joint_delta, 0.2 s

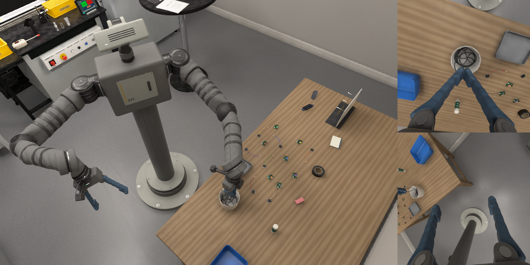R joints 87 55 -69 101 -121 104 -165, 578 -251 289, 26 27 -93, 0 -96 -28, 124. L joints 70 22 -51 57 104 -130 -77, 683 245 126, 0 0 -100, -52 86 0, 0. Camera 1150 -24 1300, -58 17 -80, 36 93 -6

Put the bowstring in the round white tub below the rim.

R500500500500501500500500 L485495495483466541568500
